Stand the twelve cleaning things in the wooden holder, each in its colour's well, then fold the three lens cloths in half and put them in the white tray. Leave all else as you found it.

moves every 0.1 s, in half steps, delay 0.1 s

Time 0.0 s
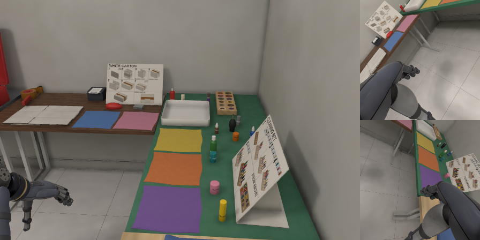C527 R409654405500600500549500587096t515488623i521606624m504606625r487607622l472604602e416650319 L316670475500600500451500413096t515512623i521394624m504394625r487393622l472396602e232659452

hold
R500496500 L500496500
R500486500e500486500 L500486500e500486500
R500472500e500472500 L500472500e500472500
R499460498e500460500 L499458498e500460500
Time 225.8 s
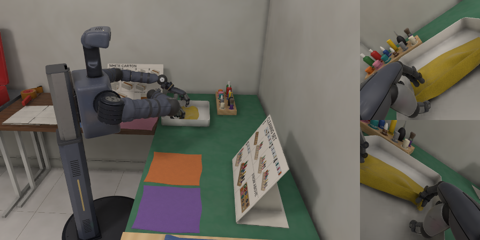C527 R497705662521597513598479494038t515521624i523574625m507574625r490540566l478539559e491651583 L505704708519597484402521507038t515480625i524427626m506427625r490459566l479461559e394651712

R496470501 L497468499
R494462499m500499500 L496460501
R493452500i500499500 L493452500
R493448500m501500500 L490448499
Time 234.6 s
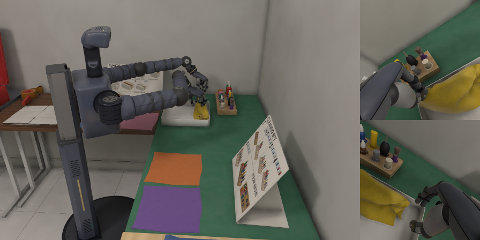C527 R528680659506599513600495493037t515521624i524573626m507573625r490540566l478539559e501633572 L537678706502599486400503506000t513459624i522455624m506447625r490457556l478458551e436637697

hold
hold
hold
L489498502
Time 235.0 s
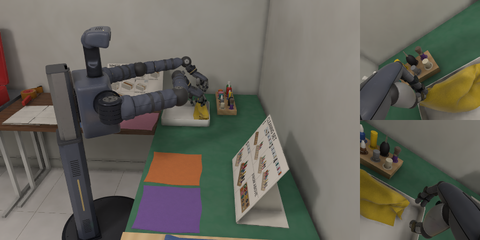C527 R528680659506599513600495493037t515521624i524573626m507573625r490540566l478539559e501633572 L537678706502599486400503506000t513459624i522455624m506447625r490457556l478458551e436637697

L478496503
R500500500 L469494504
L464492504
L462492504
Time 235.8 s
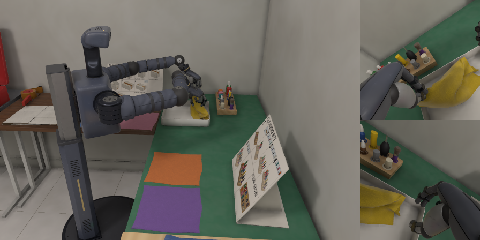C527 R528680659506599513600495493037t515521624i524573626m507573625r490540566l478539559e501633572 L525676708502599486400503506000t513459624i522455624m506447625r490457556l478458551e422638706

L463494506
L469494504
L478496503e478492510
L490496499
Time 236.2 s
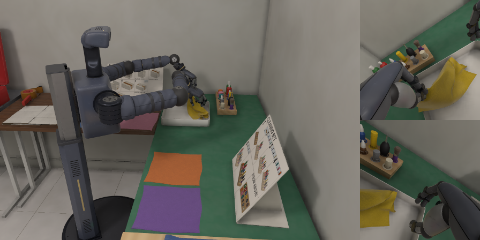C527 R528680659506599513600495493037t515521624i524573626m507573625r490540566l478539559e501633572 L517675709502599486400503506000t513459624i522455624m506447625r490457556l478458551e415638709

L497498499
hold
L500500500
hold
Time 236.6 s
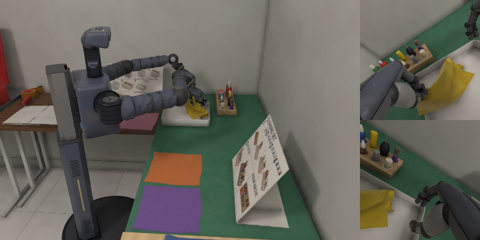C527 R528680659506599513600495493037t515521624i524573626m507573625r490540566l478539559e501633572 L516675709502599486400503506000t513459624i522455624m506447625r490457556l478458551e413637710

hold
hold
hold
hold
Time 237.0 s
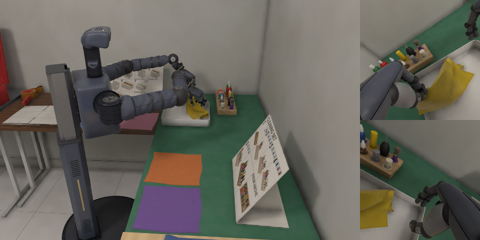C527 R528680659506599513600495493037t515521624i524573626m507573625r490540566l478539559e501633572 L516675709502599486400503506000t513459624i522455624m506447625r490457556l478458551e413637710

hold
hold
hold
hold
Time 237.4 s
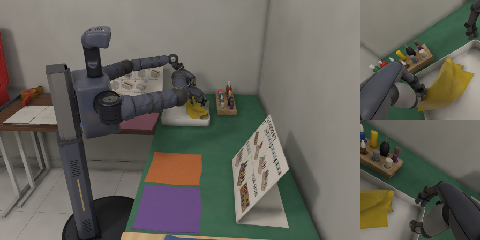C527 R528680659506599513600495493037t515521624i524573626m507573625r490540566l478539559e501633572 L516675709502599486400503506000t513459624i522455624m506447625r490457556l478458551e413637710

hold
hold
hold
hold
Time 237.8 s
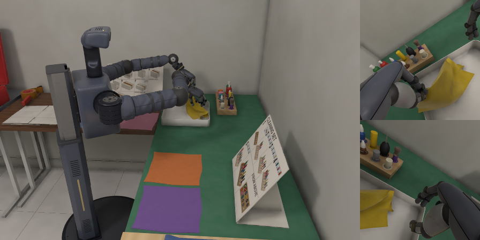C527 R528680659506599513600495493037t515521624i524573626m507573625r490540566l478539559e501633572 L516675709502599486400503506000t513459624i522455624m506447625r490457556l478458551e413637710

hold
hold
hold
R499500503502494499500 L494500499500498500500
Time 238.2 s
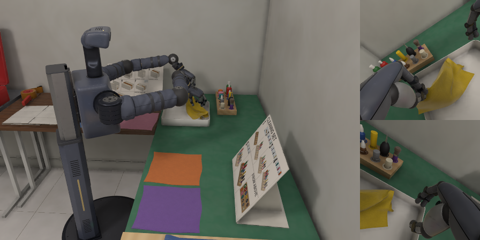C527 R528680659506599513600495493037t515521624i524573626m507573625r490540566l478539559e501633572 L516675709502599486400503506000t513459624i522455624m506447625r490457556l478458551e413637710

R501502509503488498500 L489500498500496500500
R503504512503482498500 L484500498500494500500
R504504514503476498500 L482500498500492500500
R506504516505472497500 L477500498500492500500
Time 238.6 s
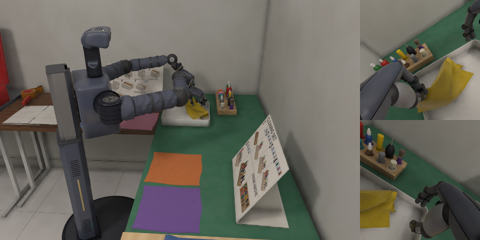C527 R528681660506599515600494501037t515521624i524573626m507573625r490540566l478539559e502633571 L514675709502599486400503504000t513459624i522455624m506447625r490457556l478458551e411637711

R505504518507470496500 L476500497500490500500
R506504520508468497500 L474500498500490500500
R504504521508466497500 L473500496500490500500
R504504521508464497500 L473500496500490500500
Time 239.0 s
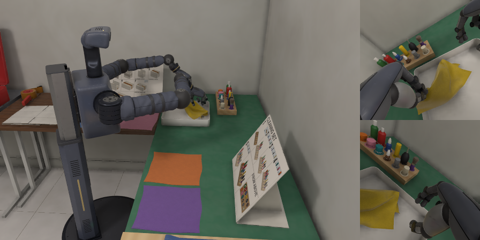C527 R529682665504598521597491523037t515521624i524573626m507573625r490540566l478539559e504634567 L509675708503599486400503497000t513459624i522455624m506447625r490457556l478458551e404637712

R507506522507464496500 L473500496500488500500
R507504522507468496500 L473500496498488501500
R506504520508470497500 L475500495498490501500
R505504518508472497500 L476500497500492500500
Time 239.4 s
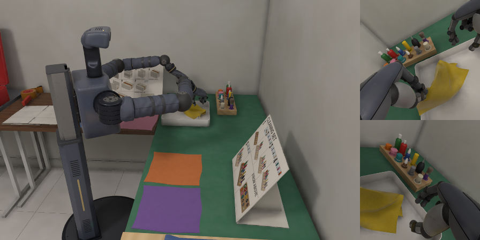C527 R530683669501597525589487544037t515521624i524573626m507573625r490540566l478539559e505636564 L504675707505599487401503489000t513459624i522455624m506447625r490457556l478458551e398636714

R506504516506474498500 L480500499500492500500
R503504512504478499500 L484500498500494500500
R504502509503484498500 L487500499500496500500
L493500497500498500500
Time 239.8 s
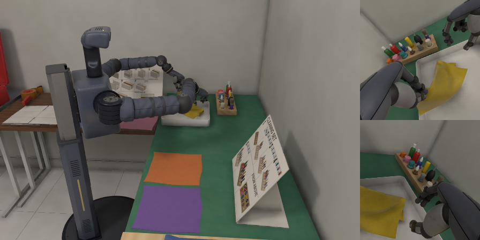C527 R531684673497595529577484562037t515521624i524573626m507573625r490540566l478539559e506638563 L499675707505599487402503482000t513459624i522455624m506447625r490457556l478458551e393636715

R501500502502498499500
hold
hold
L500498500
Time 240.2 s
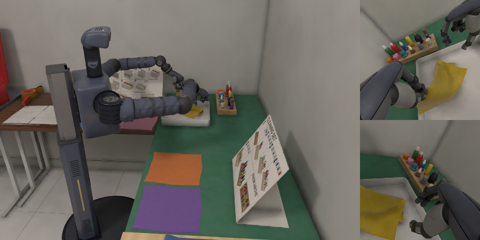C527 R531684674496595531574482564037t515521624i524573626m507573625r490540566l478539559e506639563 L498675707506599487402503481000t513459624i522455624m506447625r490457556l478458551e392636715

hold
L501498497
R498500501 L500500493 B502500503
R493500507500498500500 L498500487500502500500 B505500508
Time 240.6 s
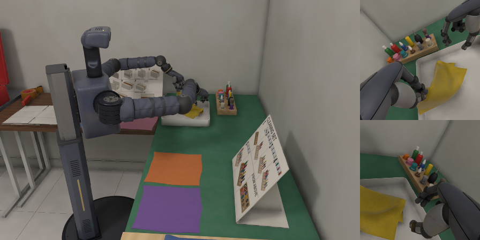C527 R531684674496595531574482564037t515521624i524573626m507573625r490540566l478539559e506639563 L499675706506599487402503481000t513459624i522455624m506447625r490457556l478458551e392636715

R488500515500496500500 L494502484 B509500513
R487502521500496500500 L492502484500502500500 B511500517
R487500521500496500500 L496500479500504500500 B513500519
R490500514 L498498472500506500500 B513500520
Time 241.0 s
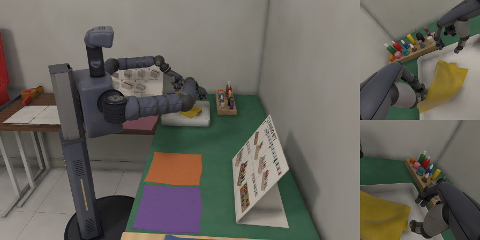C527 R528684684494595530570482569037t515521624i524573626m507573625r490540566l478539559e508639570 L496675709506599487402503479000t513459624i522455624m506447625r490457556l478458551e390636716

R493498507500498500500 L504498466500506500500 B512500519
R497500499 L509500467500506500500e512496499 B511500517
R503498493e502506496 L513500469500506500500e513494501 B509500513
R511500488500502500500 L517500474500506500500 B506500509
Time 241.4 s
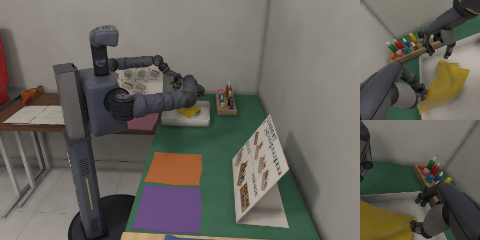C527 R526684695493595530565482574037t515521624i524573626m507573625r490540566l478539559e512639581 L494675710506599487402503478000t513459624i522455624m506447625r490457556l478458551e388636718

R515500483500504500500 L518500481
R514496481500504500500 L516496484500504500500
R512498482500504500500 L513496487
R509500489 L509498492500502500500
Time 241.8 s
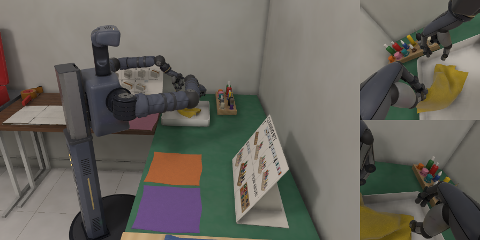C527 R528684694493595530566483573037t515521624i524573626m507573625r490540566l478539559e515640581 L497675707506599487402503480000t513459624i522455624m506447625r490457556l478458551e391636718

hold
R500500500
hold
hold
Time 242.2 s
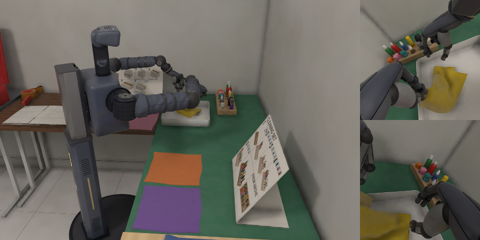C527 R529684693493595530567483572037t515521624i524573626m507573625r490540566l478539559e515640579 L498675707506599487402503481000t513459624i522455624m506447625r490457556l478458551e392636718

hold
hold
hold
hold
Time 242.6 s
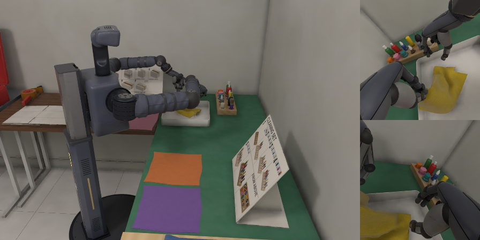C527 R529684693493595530567482572037t515521624i524573626m507573625r490540566l478539559e515640579 L498675707506599487402503481000t513459624i522455624m506447625r490457556l478458551e392636718

hold
hold
hold
hold
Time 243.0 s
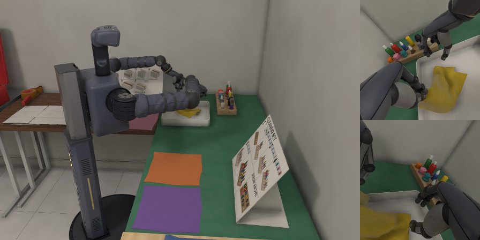C527 R529684693493595530567482572037t515521624i524573626m507573625r490540566l478539559e515640579 L498675707506599487402503481000t513459624i522455624m506447625r490457556l478458551e392636718

hold
hold
hold
hold
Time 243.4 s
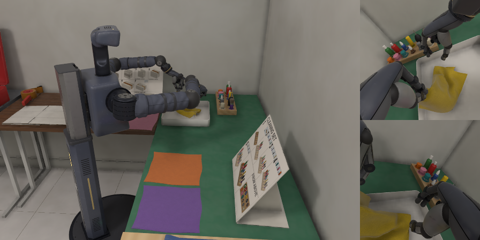C527 R529684693493595530567482572037t515521624i524573626m507573625r490540566l478539559e515640579 L498675707506599487402503481000t513459624i522455624m506447625r490457556l478458551e392636718

R501508504498498501500
R499518510494496502500
R500528514491494504500
R501532519489494502500
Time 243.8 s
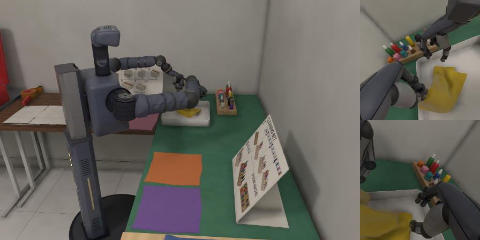C527 R529686694491596527566485574037t515521624i524573626m507573625r490540566l478539559e514640581 L498675707506599487402503481000t513459624i522455624m506447625r490457556l478458551e392636718

R502536521488494503500
R502536521488494503500
R501536519489494505500
R501536516491494504500
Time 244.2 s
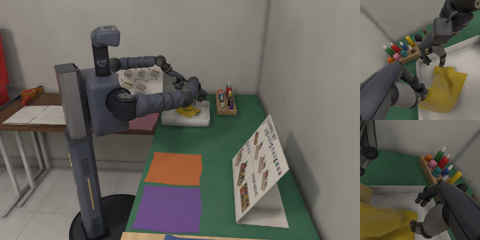C527 R529694698488598518562494578037t515521624i524573626m507573625r490540566l478539559e508642590 L498675707506599487402503481000t513459624i522455624m506447625r490457556l478458551e392636718

R501538512494496502500
R500540507497498499500
R501540502
R500536500500500500500
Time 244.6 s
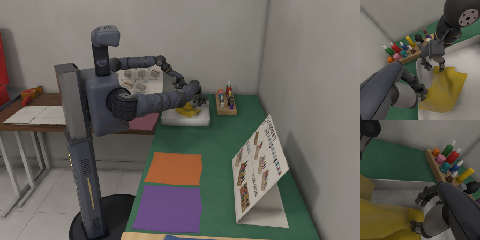C527 R529703700486598513560498580037t515521624i524573626m507573625r490540566l478539559e501646597 L498675707506599487402503481000t513459624i522455624m506447625r490457556l478458551e392636718

R502528499
R500518500
R500510500
R500504500
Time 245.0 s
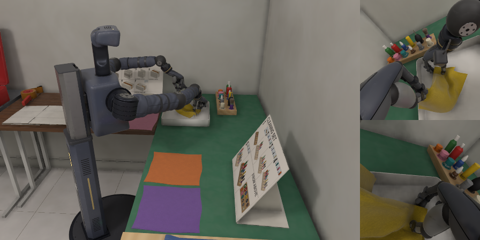C527 R529708700486598513560498580037t515521624i524573626m507573625r490540566l478539559e499649598 L498675707506599487402503481000t513459624i522455624m506447625r490457556l478458551e392636718

hold
hold
hold
R499502498t500501500i500496499m500499500
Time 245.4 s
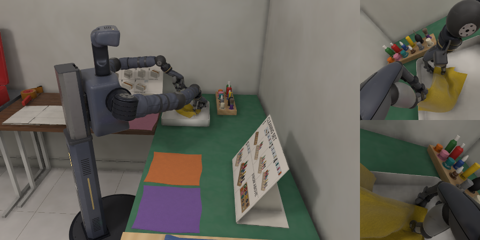C527 R529708700486598513560498580037t515521624i524573626m507573625r490540566l478539559e498649598 L498675707506599487402503481000t513459624i522455624m506447625r490457556l478458551e392636718

R498502497t500505500i500493499m500495500
R497502495i500494500
R497502495t500505500i500496500m500495500
R497502495t500505500i500495500m500495500
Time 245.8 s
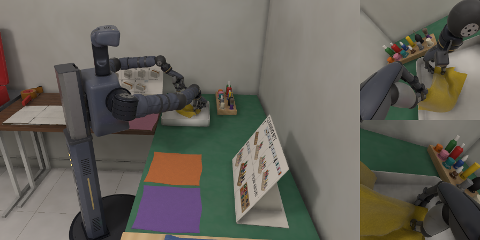C527 R529708699486598513560498580029t515524624i524567625m507570625r490540566l478539559e500649597 L498675707506599487402503481000t513459624i522455624m506447625r490457556l478458551e392636718

R497502495i500495500m500495500
R497502495t500505500i500495500m500495500
Rt500505500i500494500m499494500
R497502495t500505500i499493500m499494500
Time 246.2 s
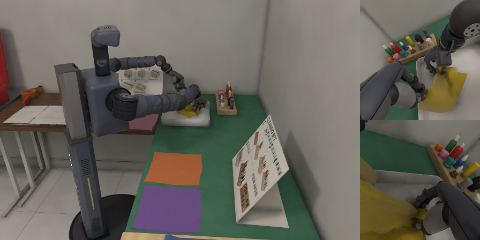C527 R528708699486598513560498580020t515529625i524562626m507565626r490540566l478539559e501649596 L498675707506599487402503481000t513459624i522455624m506447625r490457556l478458551e392636718

Rt500505500i499494500m500494500
R498504494t500505500i500493500m500494500
R497504492t500505500i500493500m500494500
R496504493t500506500i500493499m500493499
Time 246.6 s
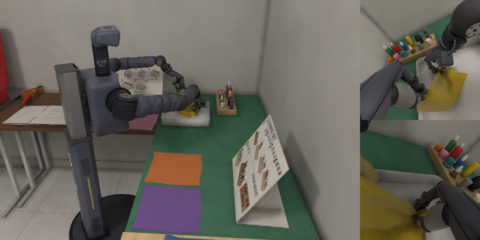C527 R528708698486598514560498580008t515534625i524554626m507560626r490540566l478539559e502649595 L498675707506599487402503481000t513459624i522455624m506447625r490457556l478458551e392636718

R497504495t500506500i500493498m500493499
Rt500506499m500493499
R498504497t500509499m500493499
Rt500504499i498497499m499492499
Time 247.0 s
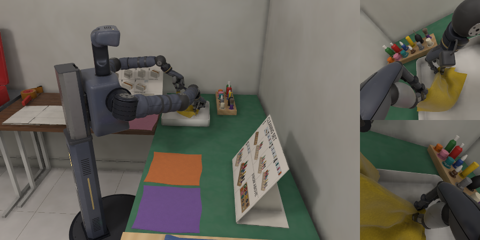C527 R527708698486598513560498580001t515537626i526550626m507556627r490540566l478539559e503649593 L498675707506599487402503481000t513459624i522455624m506447625r490457556l478458551e392636718

Ri498498499m499491498
Rt500509497i497496499m499494497
Rt502517494i497493497m499492495r500500498l500500498
Rt502523492i497489496m499490494r500500497l501500497
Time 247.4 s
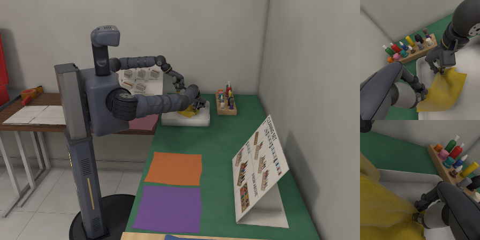C527 R527708698486598513560498580001t514536626i525551626m507553627r490540566l478539559e503649593 L498675707506599487402503481000t513459624i522455624m506447625r490457556l478458551e392636718

Rt503523492i497489496
Rr500500497l501501498
Rr500500497l501500498
R499504498l500500498
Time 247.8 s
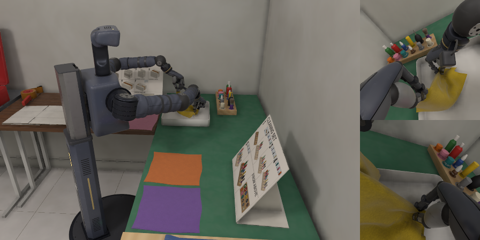C527 R527708697486598513560498580000t515537626i525550626m507554626r490540562l479540556e503649593 L498675707506599487402503481000t513459624i522455624m506447625r490457556l478458551e392636718

R502500492498502501500r500500497l500500498
R504494485500506500500l500500498
R507488481500508500500r500501497l500501498 L502498499500502500500
R507482478500510500500t502518494i497492497m498491496l500501498 L504496499
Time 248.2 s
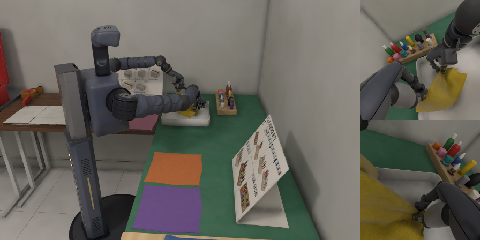C527 R528707695486598513562498578000t515537626i525550626m507554627r490540559l479540553e505649592 L498675707506599487402503481000t513459624i522455624m506447625r490457556l478458551e392636718

R509478477500512500500t501513496i498494498m498493497 L504496499500502500500
R509476474500512500500m499493497r500501499l500501499 L504498499500502500500
R510474472500512500500 L507498500500504500500
R511472469502514499500r499502499 L510496501
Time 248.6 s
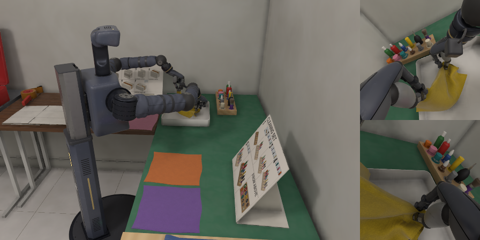C527 R530703690488598515569498573000t514537626i524550626m507554627r490541557l478541552e510646586 L499674707505599487402503483000t513459624i522455624m506447625r490457556l478458551e393636718

R508470466500516500500 L510496501502502499500
R508468466500516500500 L512496499501504497500
R507466464499518498500 L514498500499504498500
R506466462499522498500 L517498501500504500500
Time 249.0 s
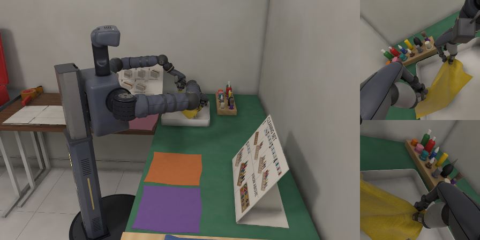C527 R532696683490598517577497564000t514537626i524550626m507554627r490543556l478542551e515641579 L502674707506599487401504486000t513459624i522455624m506447625r490457556l478458551e395636718

R505460461497524499500 L520498501500506500500
R504458459497526499500t501515496 L526496499500508500500
R503454457497526499500 L531498499500508500500
R503456457497526499500t502516495i498493498m499492496 L535498498500508500500
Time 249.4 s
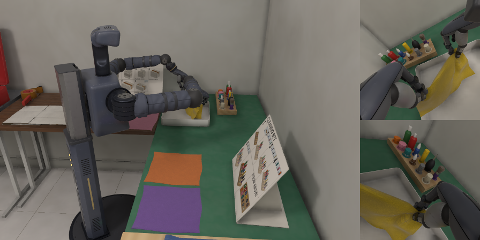C527 R533687675494598517587497548000t514537626i524550626m507554627r490543556l478542551e518636574 L507673707505599486401504490000t513459624i522455624m506447625r490457556l478458551e400636717

R502458460497526499500t502518494i497492497m499491495 L539498501500508500500
R502464463497528499500t502520493i497491497m499490495 L540498499502506499500
R501474468497526499500t502521492i496490496m498489494 L540498499502506499500
R501480473497524499500t502516495i498492497m498492496l500500499 L540500499500506500500
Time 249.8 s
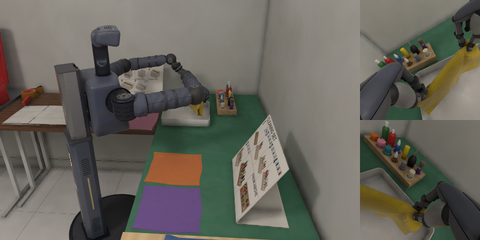C527 R534679666498599516595497530000t514538626i524550626m508554627r490543556l478542551e520630570 L515673707504599486400504496000t513459624i522455624m506447625r490457556l478458551e409637716

R502488477497524499500t502514496i498494498m499493497 L541500497500506500500
R501492480497522499500 L541502497502506499500
R502494482497520499500l501500501 L542504498502506499500
R502494484498518501500 L540504499500506500500
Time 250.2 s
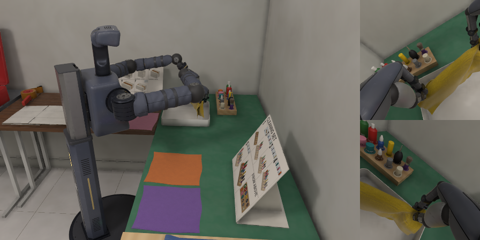C527 R534676661502599515599496513000t514537626i524550626m507554627r490543556l478542551e520628570 L524673707504599486400504501000t513459624i522455624m506447625r490457556l478458551e419637712

R501496487498516501500 L539506498500504500500
R501498490498516501500 L537506497502504499500
R502498492499514498500 L535504498502504499500
R500498493499512498500e497506507 L531504499500504500500e536492478
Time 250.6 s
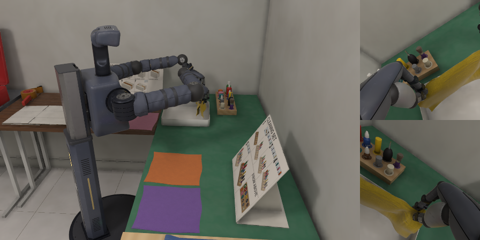C527 R535676659503599514600497502000t514537626i524550626m507554627r490543557l478542551e519627571 L532674706503599486400503504000t513459624i522455624m506447626r490457556l478458551e428638708

R501500494500512500500t502516495i498493497m499492496 L526504499
R501500494498510501500t502518494i498492497 L522504500502502499500
Rt502520493m499491495 L512502499
Rt502521492i497490496m499490495 L503500501500500500500
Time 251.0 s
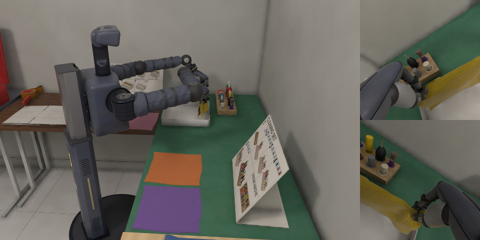C527 R535676658504599513600497494000t514537626i525551626m507553626r490543557l478542551e519628573 L538675706503599486400504507000t513459624i522455624m506447626r490457556l478458551e435637703

Rt503523492i496489496l500500499
Rt502524491m498489495r500500499
Rt502524491
hold
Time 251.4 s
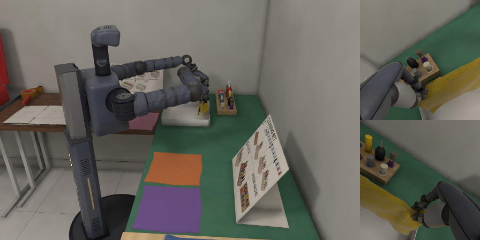C527 R535676658504599513600497493000t514537626i526549626m508553626r490543556l478542551e519627573 L538675706503599486400504507000t513459624i522455624m506447626r490457556l478458551e436637703

hold
hold
hold
hold
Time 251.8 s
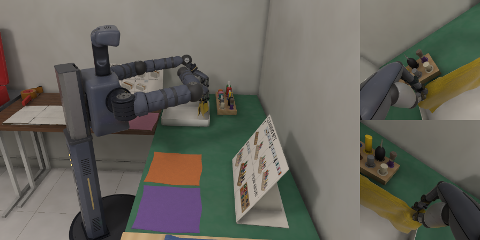C527 R535676658504599513600497493000t514537626i525549625m507553626r490543556l478542550e519627573 L538675706503599486400504507000t513459624i522455624m506447626r490457556l478458551e436637703

hold
hold
hold
hold
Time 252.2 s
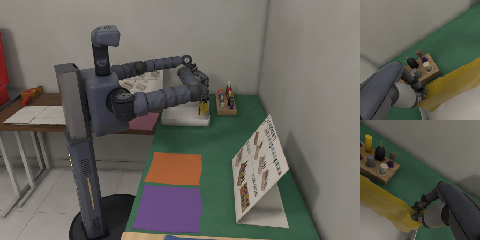C527 R535676658504599513600497493000t514537626i525549625m507553626r490543556l478542550e519627573 L538675706503599486400504507000t513459624i522455624m506447626r490457556l478458551e435637703

hold
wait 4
R504508499 L502508503
R507514500 L507516503
R509520499502500499500 L508522502
